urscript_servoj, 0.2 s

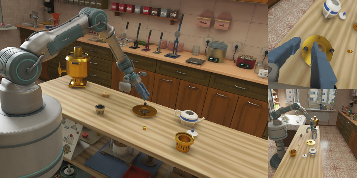R joints 13 61 80 -63 45 -64, 668 -309 77, 4 -65 -75, -99 -14 7, 36. Torso joints 246. Base. Camera -547 -708 660, 86 34 -39, 40 -91 9
servoj([0.2296, 1.0663, 1.3954, -1.0938, 0.7853, -1.1194])
rq_move(152)
set_torso([0.246])
set_base([0.000, 0.000, 0.0000])

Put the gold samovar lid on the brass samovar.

servoj([0.2261, 1.0669, 1.3928, -1.0905, 0.7880, -1.1199])
set_base([0.000, 0.000, 0.0001])
